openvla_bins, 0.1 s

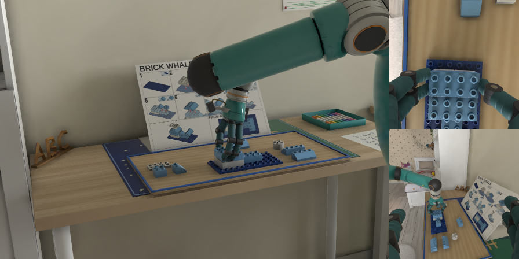R 514 -316 1431, -98 19 -3, -9 -32 94, 126, tips 0 -75 146, 12 74 147, -12 74 147. L 81 60 1370, -22 96 17, -31 -23 92, 57, tips 0 37 145, 12 -37 146, -12 -37 146. Base. Camera 1228, -5 -96 -27

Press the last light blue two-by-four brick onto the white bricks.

128 128 128 128 128 128 255 128 128 128 128 128 128 128 128 128 128 130 128 128 128 128 86 128 128 128 128 128 128 128 128 128 128 128 128
